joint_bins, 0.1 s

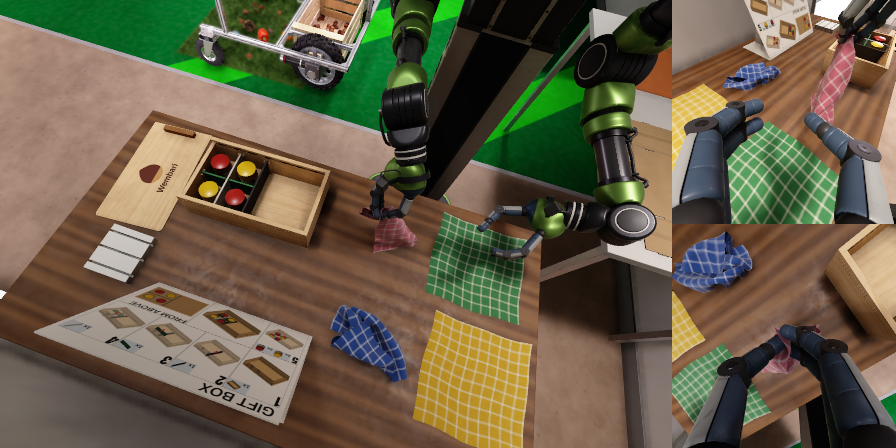R joints -10 -20 115 26 -55 114, 432 -144 201, 32 -13 -94, -48 -88 -4, 0, tips 0 -5 146, 12 4 147, -12 7 147. L joints 18 -14 93 61 -107 -4, 405 107 201, 54 -70 -47, -81 -59 -5, 45, tips 0 32 145, 12 -30 146, -12 -30 146. Torso joints 843. Base. Camera 777 -179 813, -41 -8 -91, -34 94 7

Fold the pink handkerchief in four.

122 127 135 125 127 128 0 128 128 128 128 128 128 128 128 128 128 128 128 128 128 128 91 128 128 128 128 128 128 128 128 128 128 128 128 128
